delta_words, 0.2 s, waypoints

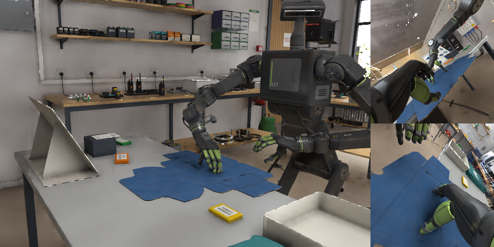R 101 408 1180, -2 100 -3, 58 -1 -81, 96, tips 15 -13 123, 21 106 124, 5 105 124, -13 107 122, -28 104 102. L 309 361 1194, -72 69 7, 69 73 -4, 49, tips 15 -15 124, 21 -79 126, 4 -79 125, -12 -80 122, -27 -81 109. Base. Camera 1202, 0 20 98, 100 -1 0

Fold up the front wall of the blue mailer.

R down 15 away 5 tipaway 3 tipleft 1t500501500i500500500m498503503r500500500l500500500 L left 1 near 1 tipaway 0 open 1t500500500i500499500m500500500l500500500 B500500500
